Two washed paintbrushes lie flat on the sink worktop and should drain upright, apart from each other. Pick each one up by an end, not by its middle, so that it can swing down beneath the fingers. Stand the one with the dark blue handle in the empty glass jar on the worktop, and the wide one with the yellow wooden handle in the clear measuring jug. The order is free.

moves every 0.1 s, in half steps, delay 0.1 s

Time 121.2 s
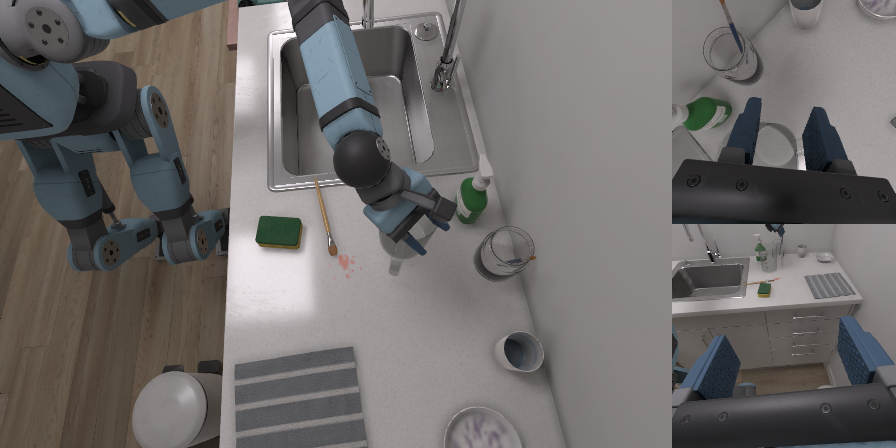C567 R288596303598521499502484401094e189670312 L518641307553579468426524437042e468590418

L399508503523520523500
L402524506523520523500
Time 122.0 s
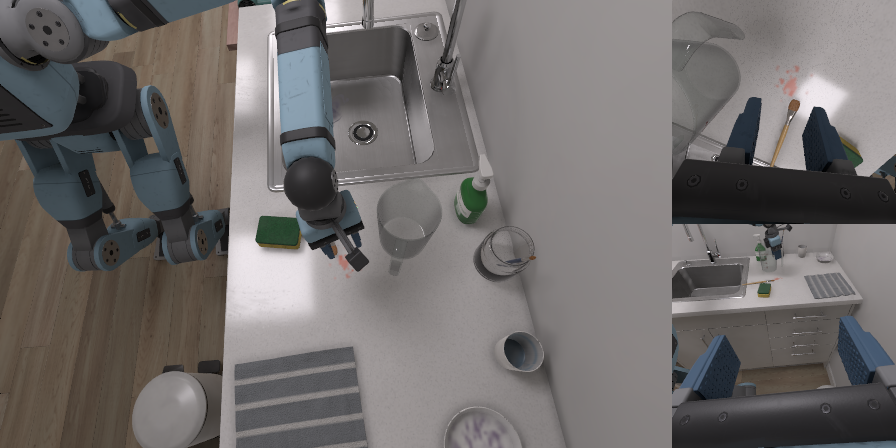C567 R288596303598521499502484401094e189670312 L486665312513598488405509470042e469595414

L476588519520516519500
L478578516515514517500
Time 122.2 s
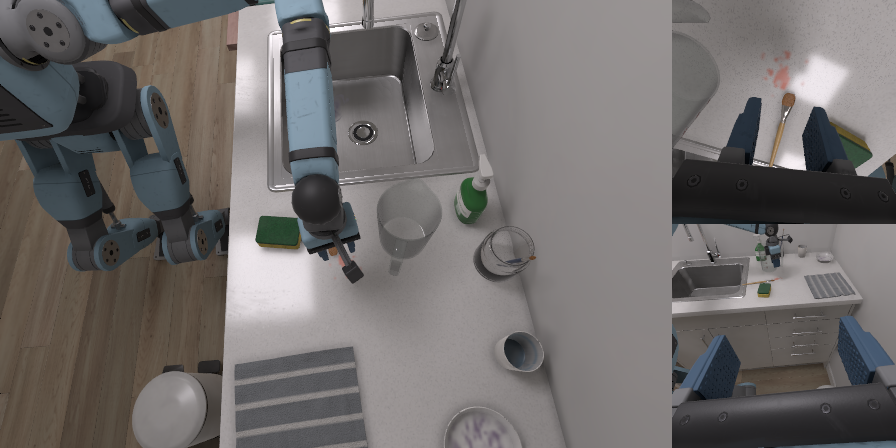C567 R288596303598521499502484401094e189670312 L483675314505600496403504476042e470599411

L483560513509508510500
L488544508505504505500
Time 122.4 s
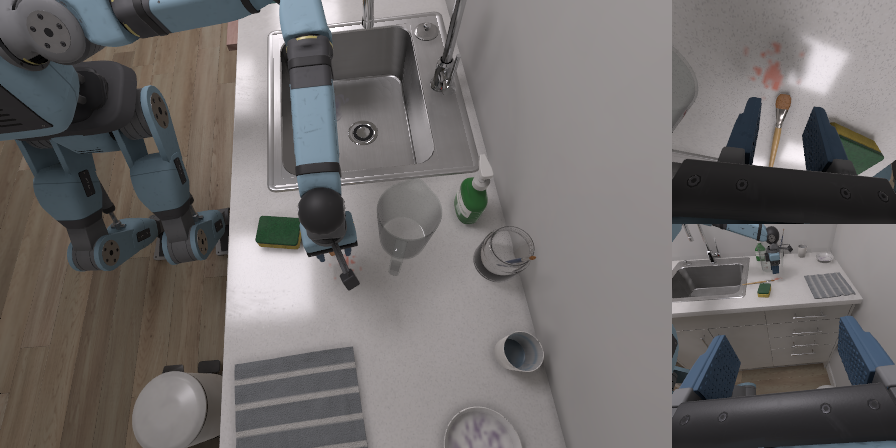C567 R289596303598521499502484401094e189670312 L481683316501600499402500480042e471602409

L495522504
hold
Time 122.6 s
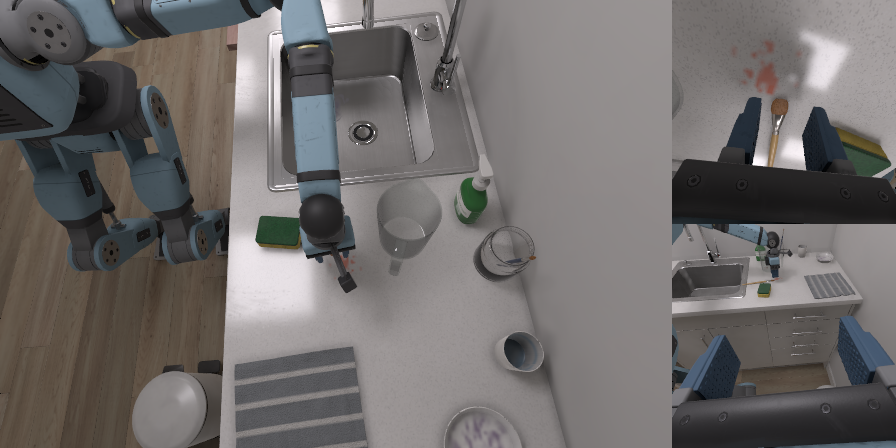C567 R288596303598521499502484401094e189670312 L480686316500600500402500481042e471603409

hold
hold
L500512506500498500500
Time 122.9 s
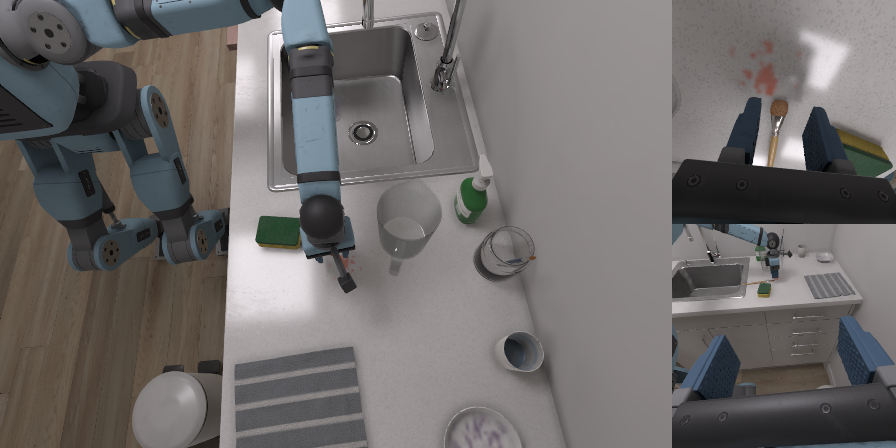C567 R288596303598521499502484401094e189670312 L480686316500600500402500481042e471603409

L501524512500496500500
L502532514500494500500
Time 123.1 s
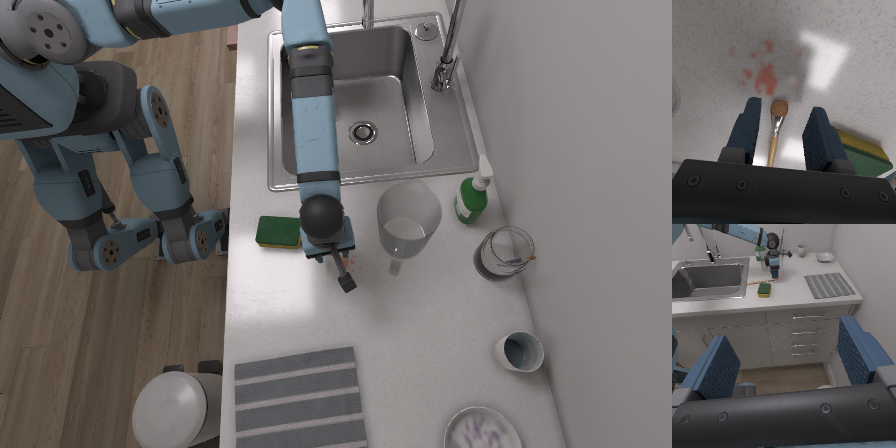C567 R288596303598521499502484401094e189670312 L480687317500600500402500480042e471603409

L503532510500494500500
L502528506
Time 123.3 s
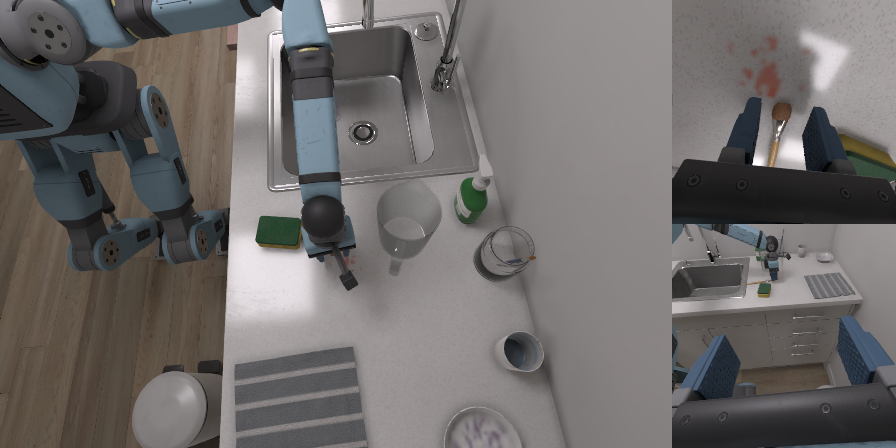C567 R288596303598521499502484401094e189670312 L481691319500600500403500477042e471603409

L501520502
hold
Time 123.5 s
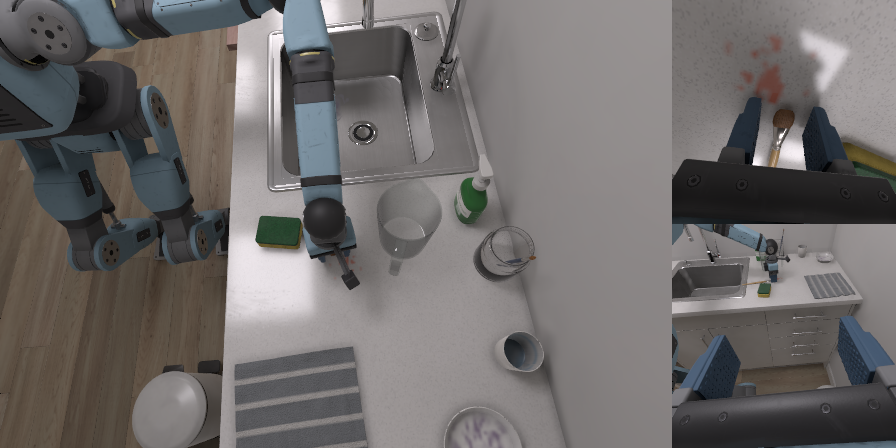C567 R288596303598521499502484401094e189670312 L481694319500600501403500477042e471604408

L500502500
hold
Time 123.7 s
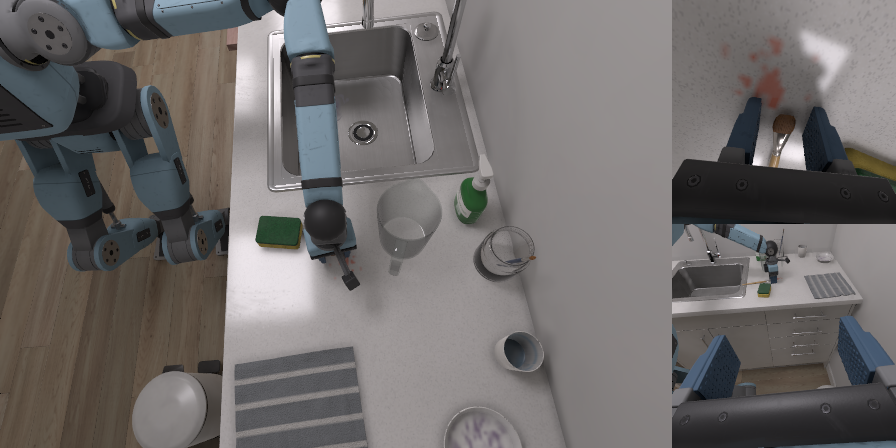C567 R288596303598521499502484401094e189670312 L481695319500600500403500477042e471605408

hold
L500500500500500500470
hold
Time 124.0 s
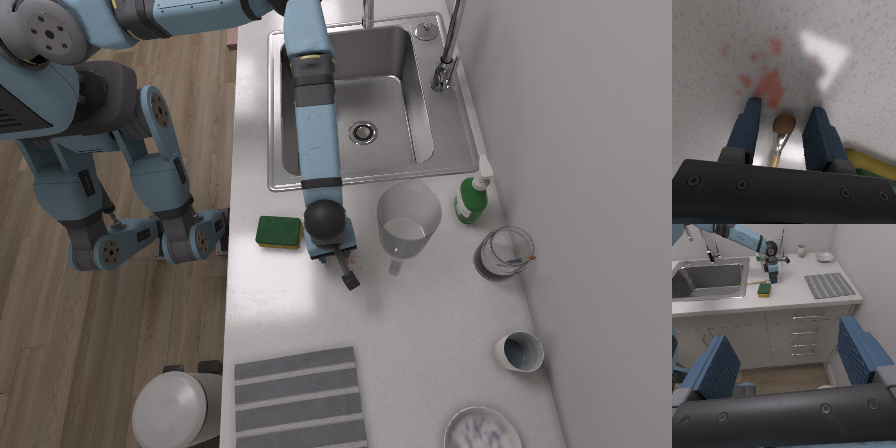C567 R288596303598521499502484401094e189670312 L481695319500600500403500477042e471605408

hold
hold
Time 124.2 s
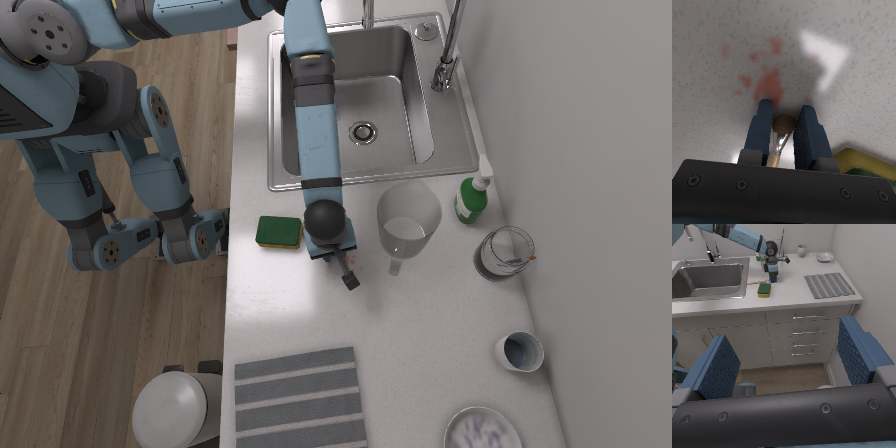C567 R288596303598521499502484401094e189670312 L481695319500600500403500477017e471605408

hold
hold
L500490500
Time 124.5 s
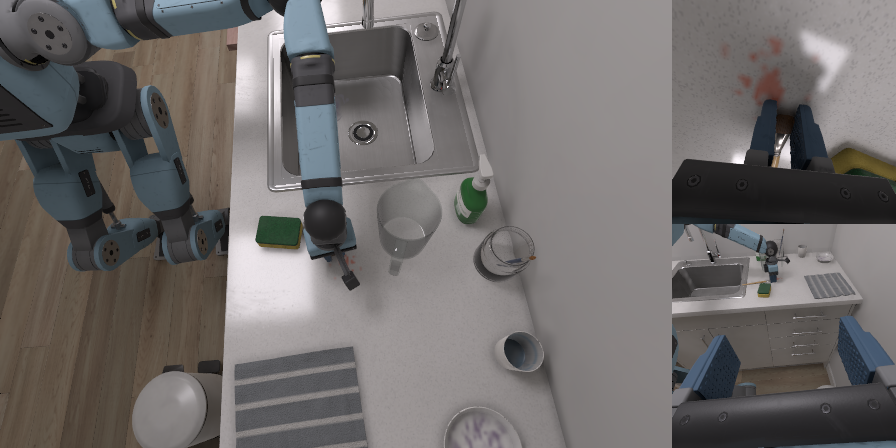C567 R288596303598521499502484401094e189670312 L481695319500600500403500477017e471604408

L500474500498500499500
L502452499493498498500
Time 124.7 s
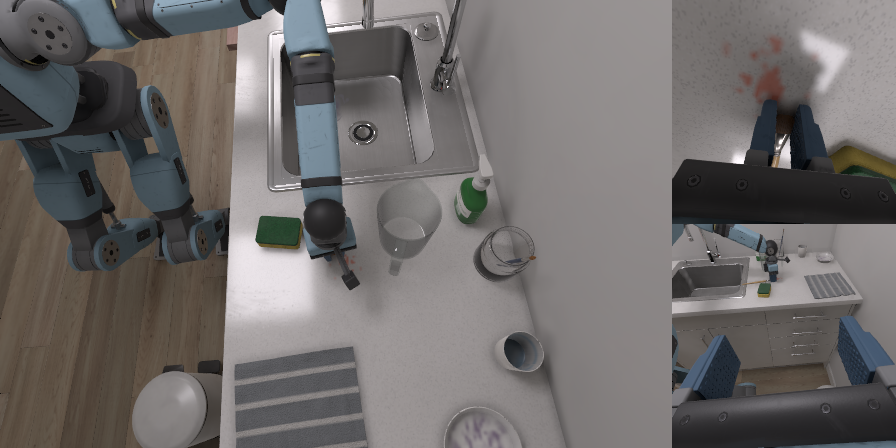C567 R289596303598521499502484401094e189670312 L481692319500600500403500477017e471603409

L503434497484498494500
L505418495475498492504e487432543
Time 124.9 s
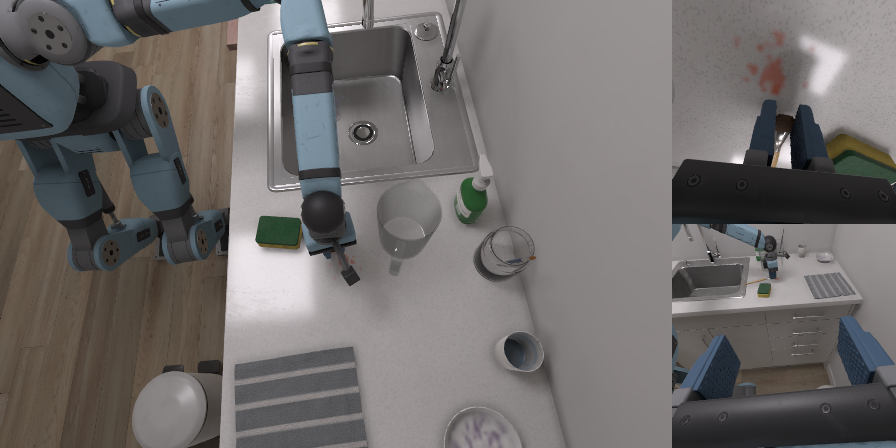C567 R289596303598521499502484401094e189670312 L481685319503600494403501476018e470597412

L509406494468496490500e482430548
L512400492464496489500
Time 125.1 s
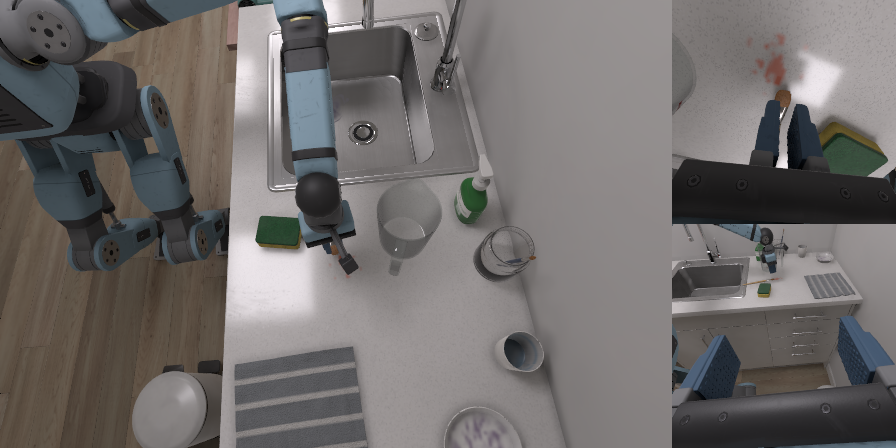C567 R288596303598521499502484401094e189670312 L482674318507598482403502474012e468589417

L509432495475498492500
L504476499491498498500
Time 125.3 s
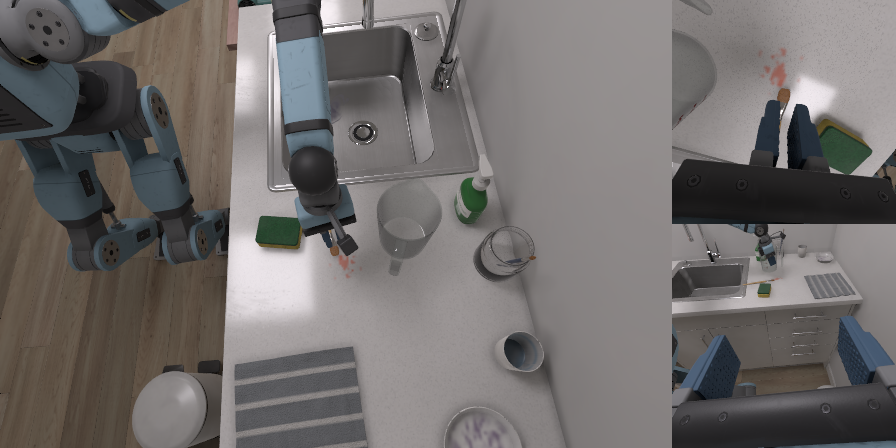C567 R288596304598521499502484401094e189670312 L483665317511595472404503473012e466583422

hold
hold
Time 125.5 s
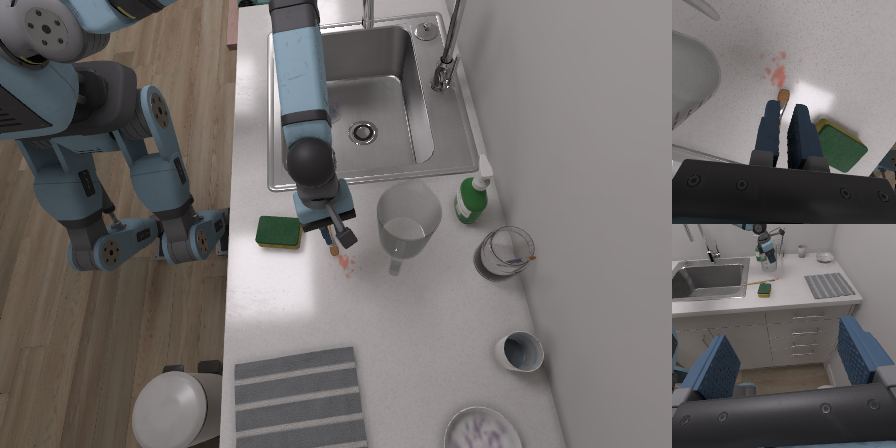C567 R288596303598521499502484401094e189670312 L483665317510595471404502472012e466583422

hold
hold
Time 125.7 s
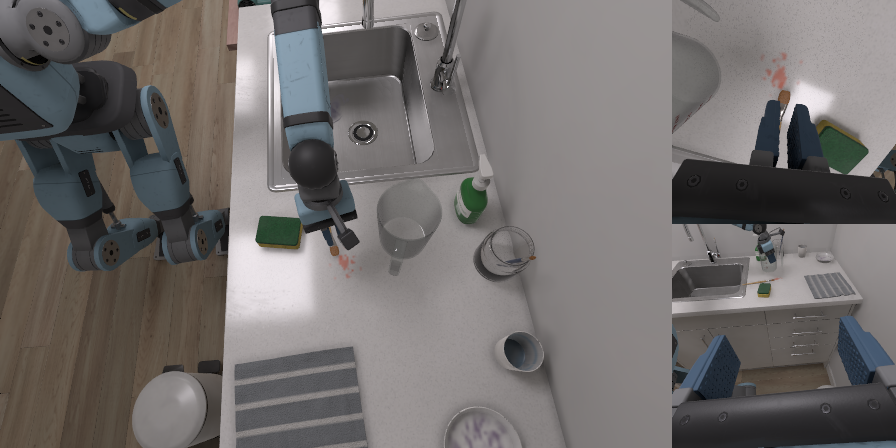C567 R289596303598521499502484401094e189670312 L483666317510595471404502472012e466583422

L498516501504500501528
L499534502511502503500
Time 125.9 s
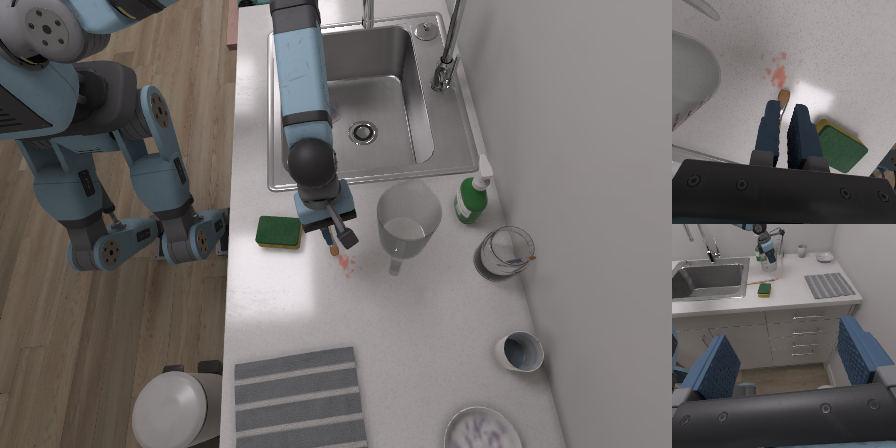C567 R288596303598521499502484401094e189670312 L483667317510596473404502472012e466583421

L497552503518502505500
L495562504521502507500
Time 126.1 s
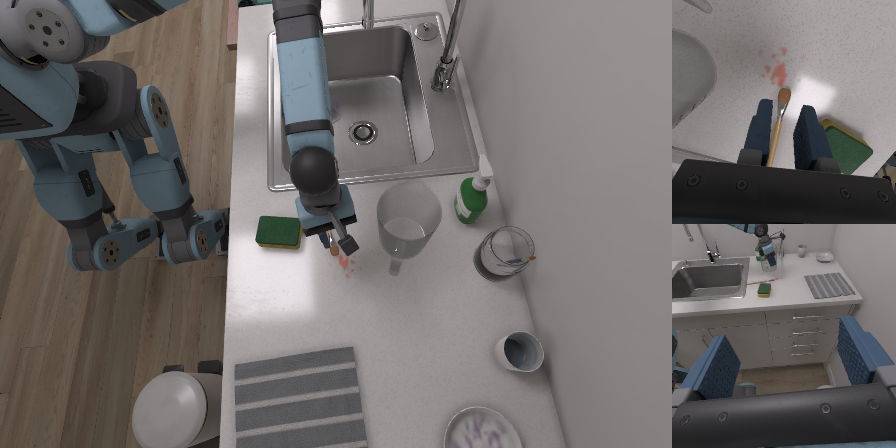C567 R288596303598521499502484401094e189670312 L483672318508597479404502473040e467587418

L493572506525502508500
L493576506527502509500
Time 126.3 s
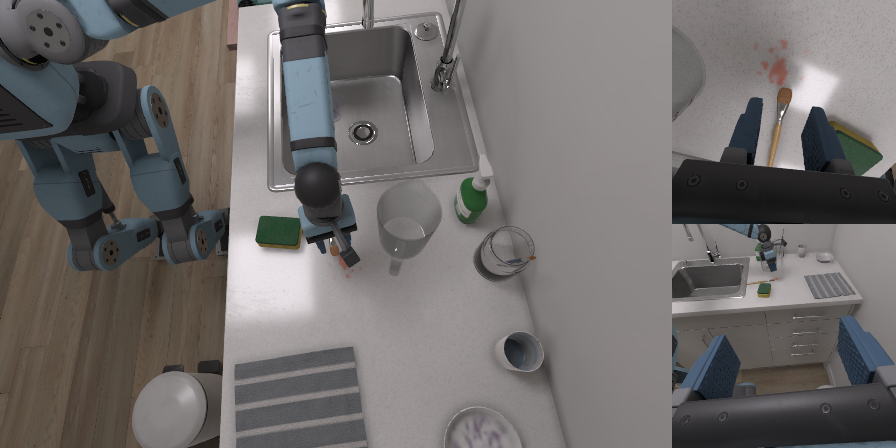C567 R288596303598521499502484401094e189670312 L482680318504599488403501474040e469593414

L495570505521502507500
L497558503514502505500
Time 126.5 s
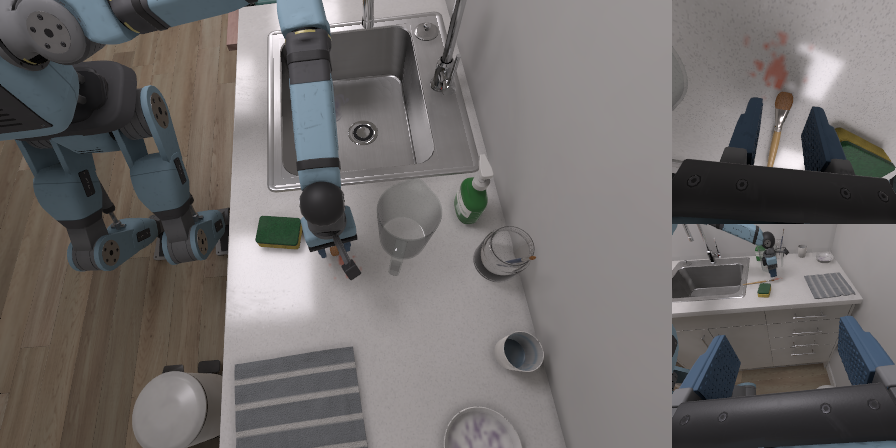C567 R289596303598521499502484401094e189670312 L482688319501600497403500475040e470600411

L499538502
L498524501502500499500
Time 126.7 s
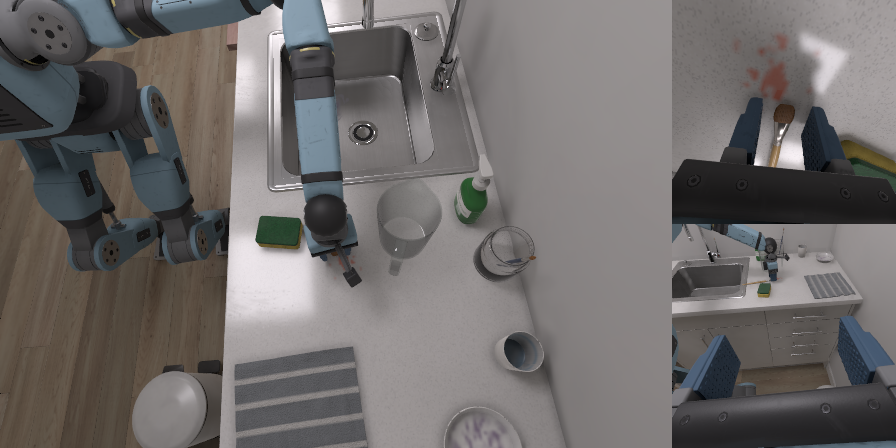C567 R289596303598521499502484401094e189670312 L481693319500600500403500476040e471603409

L500512500
hold
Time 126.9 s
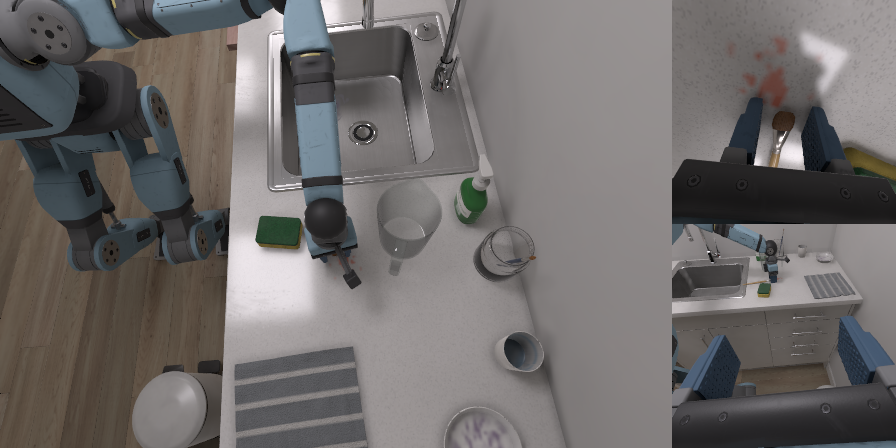C567 R288596303598521499502484401094e189670312 L481695319500600500403500476040e471604408

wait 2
L500500500500500500460
hold
